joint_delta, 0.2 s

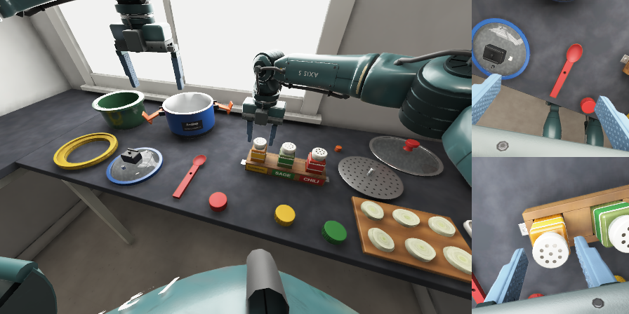R joints 104 4 -108 58 -69 84 -120, 558 -13 114, 0 0 -100, -17 -99 0, 56. L joints 124 34 -111 67 -65 100 -151, 540 263 279, 0 1 -100, 0 -100 -1, 110. Torso joints 306. Base. Camera 112 10 440, 73 9 -67, 12 -99 0

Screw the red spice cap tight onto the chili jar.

R519504511536505509511500 B500500500
